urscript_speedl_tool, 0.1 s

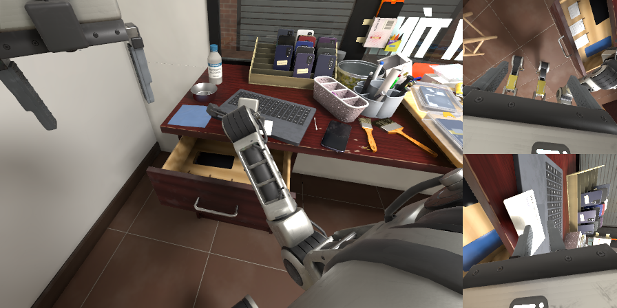R 57 348 512, 19 51 84, 11 -86 50, 28. L -172 139 239, 0 100 0, 85 0 53, 110. Camera 579, 0 69 72, 100 0 0

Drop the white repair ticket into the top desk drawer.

speedl(in_tool([0.014, -0.048, -0.096, -0.63, 0.01, 0.03]), a=5) # right
rq_move(190) # right
speedl(in_tool([0.000, 0.000, 0.000, 0.00, 0.00, 0.00]), a=5) # left
rq_move(0) # left
